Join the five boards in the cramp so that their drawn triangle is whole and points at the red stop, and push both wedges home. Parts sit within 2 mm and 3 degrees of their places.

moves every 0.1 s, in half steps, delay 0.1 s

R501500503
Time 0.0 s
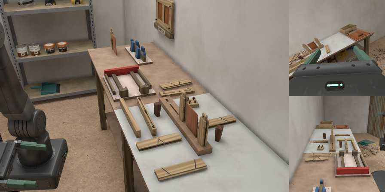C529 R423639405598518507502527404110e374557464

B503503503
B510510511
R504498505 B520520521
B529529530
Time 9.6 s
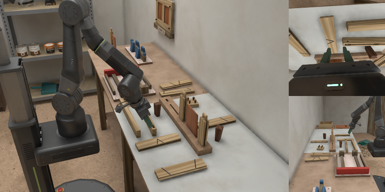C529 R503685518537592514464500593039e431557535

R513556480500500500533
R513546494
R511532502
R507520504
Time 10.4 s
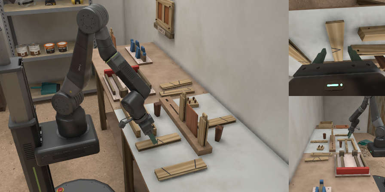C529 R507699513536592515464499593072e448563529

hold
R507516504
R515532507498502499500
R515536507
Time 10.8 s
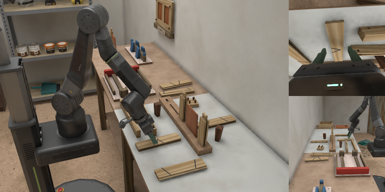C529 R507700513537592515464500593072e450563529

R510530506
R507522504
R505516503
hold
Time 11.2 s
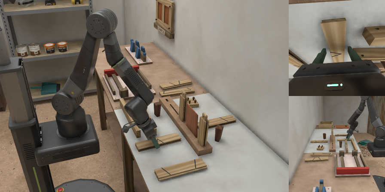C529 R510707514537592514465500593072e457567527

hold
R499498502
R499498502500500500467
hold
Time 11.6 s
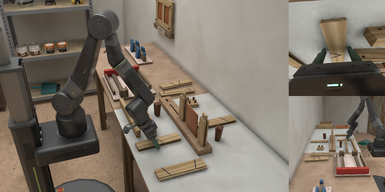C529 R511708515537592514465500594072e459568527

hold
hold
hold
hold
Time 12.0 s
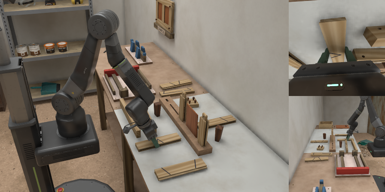C529 R511708515537592514465500594049e459568527

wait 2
R497490501
R497474501
R499450502
R498428503
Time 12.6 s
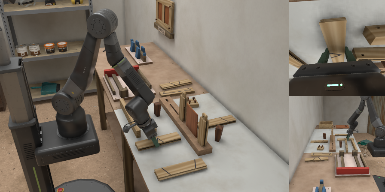C529 R511706514537592514465500594049e456567528

R494416517
R487414541
R478428566
R473452586
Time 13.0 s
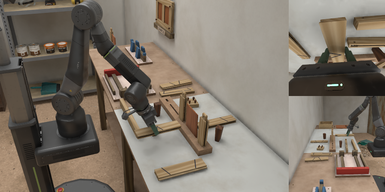C529 R510689519537592514465500594049e439559535

R471474597
R469488603
R468496605
R467500604503502499500
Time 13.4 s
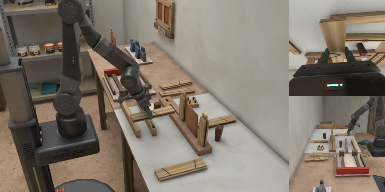C529 R503682539537592513465501594049e425555542

R467500604
R468500605
R468500605
R468500602
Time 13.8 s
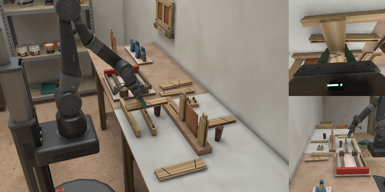C529 R495682564537592513466501594049e419555547

R469500603
R468500605
R468502605
R468502605
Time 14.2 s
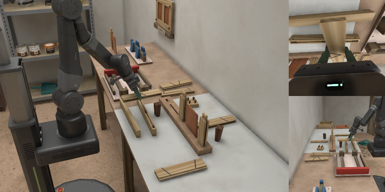C529 R488682587538592513466501594049e419555553

R469502603502502501500
R469500603
R469500603
R469502603
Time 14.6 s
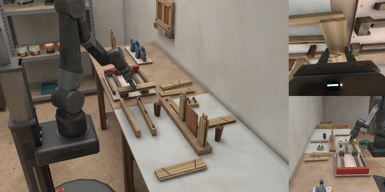C529 R482682607538592513466500594049e419556560

R469500603
R469500603
R470500602
R470498602500500500500
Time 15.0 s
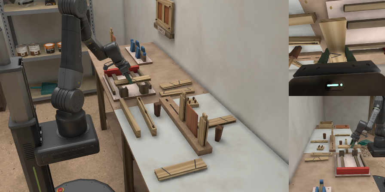C529 R475682630537592513467500594049e419559573

R469498601500502500500
R469498601
R469498601
R469498601
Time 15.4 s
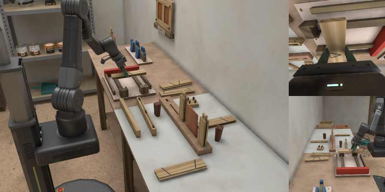C529 R467682655538592512468501595049e417566590

R470500599
R470504599
R473514589
R479530569
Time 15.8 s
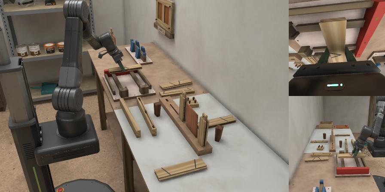C529 R460683678538592512468501595049e414574604

R485536543
R494532517
R498522503
R500514500
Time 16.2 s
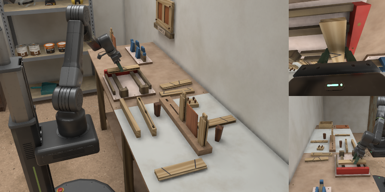C529 R458690686538592512468501595049e414579610

R501508498
hold
R499500497
hold
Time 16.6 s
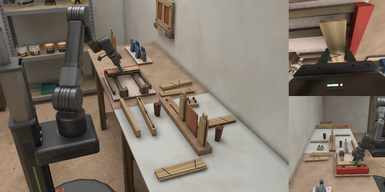C529 R458693686537592513467500595049e414580611

R499498497
hold
hold
R500496496
R501496494
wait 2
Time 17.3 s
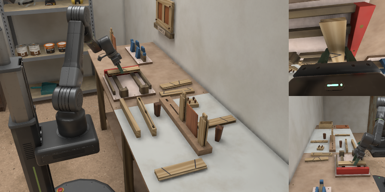C529 R458692686537592513467500595049e414580611

hold
R501510498500502500500
R503522499
R503524499
R501518498
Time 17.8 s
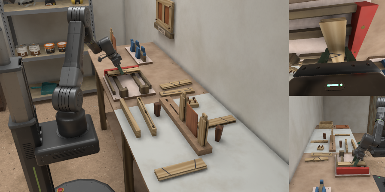C529 R458696686538592512468501595049e415582613

R499514497
R499510497503500499510
R501506498502500501506
R501502498
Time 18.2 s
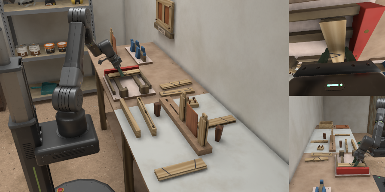C529 R458698686538591513468500595050e415583614

hold
hold
hold
hold
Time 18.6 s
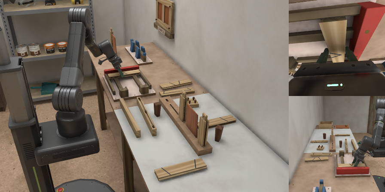C529 R458699686538592513468500595056e415583614

hold
R499480497
R505462496
R520446491
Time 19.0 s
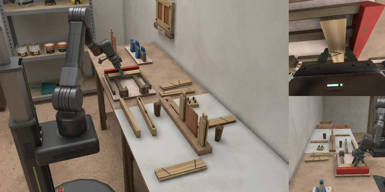C529 R459696686538592513468500595056e415582613

R539442486502498501500
R565450479506496501500
R583466471509496501500
R593480468507496500500
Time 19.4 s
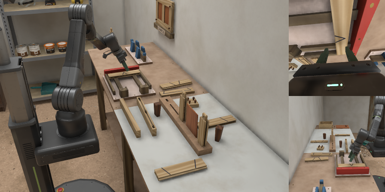C529 R469686682537592516466497594056e418577606

R594490469506496499505
R597496468504496498500
R598498466502496497510
R597498468499498497500
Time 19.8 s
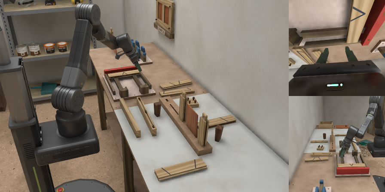C529 R491684676537591521463493593059e428575602

R597498468498500496505
R595498467496500495500
R596498465496500495505
R596500465495500497500
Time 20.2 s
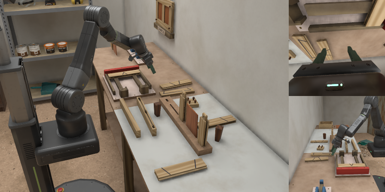C529 R512684669539590519462496593075e439578601

R597502468498500496500
R594514473499498494500
R590528480499498494500
R574542491500498496500
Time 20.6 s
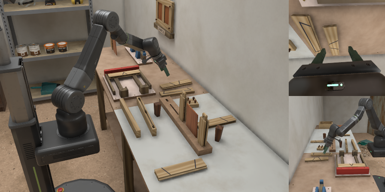C529 R534687663541590518461499592075e450584601

R555548499500498496503
R532542501
R520532503
R511520502
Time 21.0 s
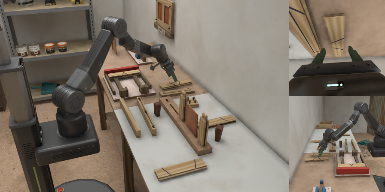C529 R545696664542589518460500592075e459593605

R506512501
hold
hold
hold
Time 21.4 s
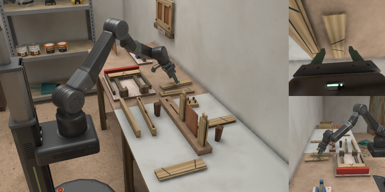C529 R546699664543589518461500592078e461596606

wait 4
R497498498
hold
hold
hold
R506516501
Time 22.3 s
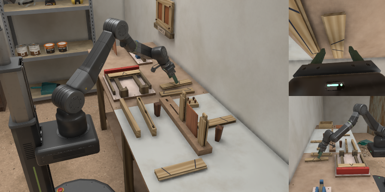C529 R546699664543589518461500592078e461595606

R513532506
R516536505
R514528504
R509518501
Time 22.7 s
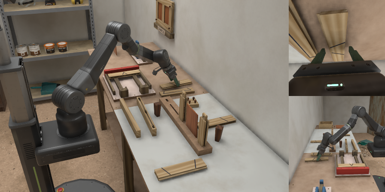C529 R549706666542589518461500592078e464600608

R506512501501500498467
R503504499
hold
hold
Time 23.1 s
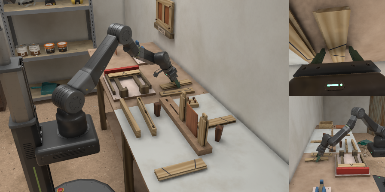C529 R550708666543588518461500592078e465603609

R498498499
hold
R498496499
R498482496
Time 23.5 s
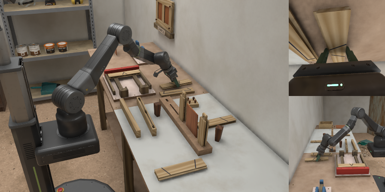C529 R550708666543588518461500592056e465603609

R496462495
R489438495502498501500
R480426497500492500500
R469432497500472500500
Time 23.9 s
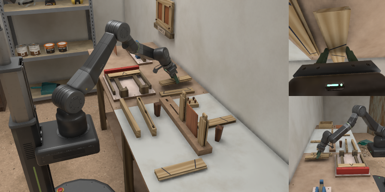C529 R548699666543588519459500591056e463598607

R459450498500452500500
R453466499500444500500
R452476501500442500500
R451482503500440500500
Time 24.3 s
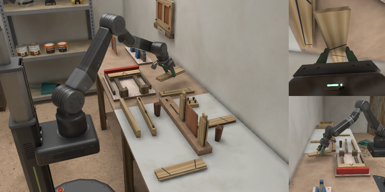C529 R539689666534588533430500572056e458588601

R450486502499440502500
R450490502500442500500
R450494502500440500500
R449496504500440500500
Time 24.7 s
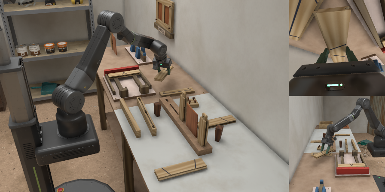C529 R527687667514588545404500529056e456583595

R449496504500440500500
R448498501500440500500
R448498501500440500500
R448498501499442502500
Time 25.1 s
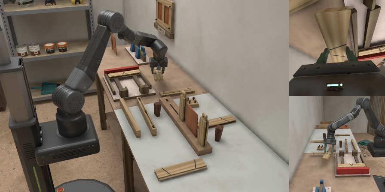C529 R516687668493589546401500484056e457583595

R448498501499442502500
R448498501500440500500
R447498503502440501500
R447498503502442501500
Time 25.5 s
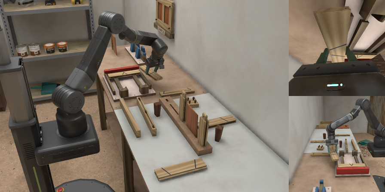C529 R506687669475589539415500447056e457585597

R446498500500442500500
R446496500500442500500
R446498500500442500500
R448498501500442500500
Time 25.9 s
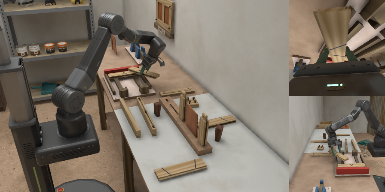C529 R493687670459588522452500413056e456588603

R448498501500442500500
R446496500500442500500
R446498500500442500500
R448498501500442500500
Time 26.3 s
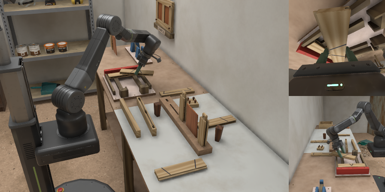C529 R481687670454589502494500400056e451591609

R449502499500444500500
R446506500500454500500
R446510500500466500500
R459512498502482501500
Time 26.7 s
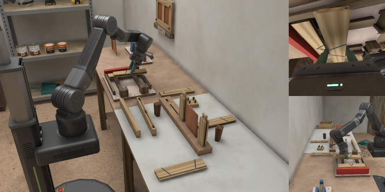C529 R470689670456589486530499404056e445592614

R476516497
R489514498500500500500
R497510498
R498504499
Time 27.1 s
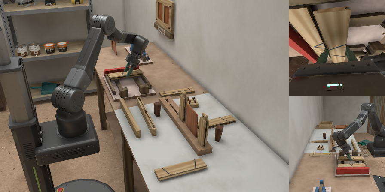C529 R467692671456588485532500405056e443593615

hold
hold
hold
R499510497501502503500
R499522497500504504500
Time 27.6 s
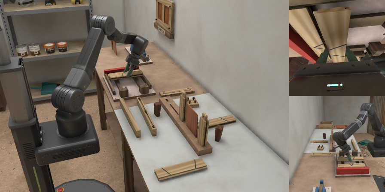C529 R466692671456588485532500405056e443593615

R502524497
R501518498
R499514497
R498510496502500501510
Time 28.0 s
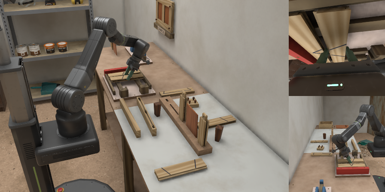C529 R467698671454588485530500405056e445596617

R498504496502500501506
R499502497500500500500
hold
R498496499502502501500
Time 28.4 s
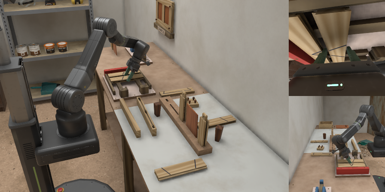C529 R467699670454587486530501405066e445596617

R500490500512508503500
R503484499524512507500
R504480498528516508500
R503482502526516507500
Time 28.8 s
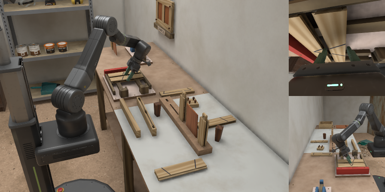C529 R467697671450586499524513404062e447593614

R497488512517510506500
R490496524
R485500536
R485500540
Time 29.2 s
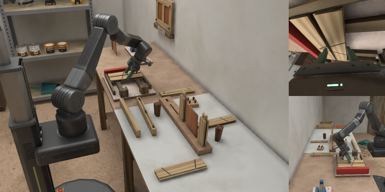C529 R466695675447584511517523404062e448590610

R487498532
R489498521
R493498515
R496498510
